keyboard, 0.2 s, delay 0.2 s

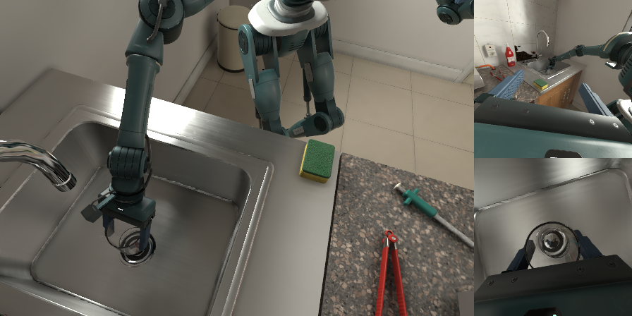R -214 654 195, -16 88 -44, -94 0 34, 78. L 534 274 567, -91 7 -40, -39 14 91, 110. Camera 1367, 6 84 55, 100 -7 0

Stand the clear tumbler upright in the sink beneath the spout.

R> d1 x10
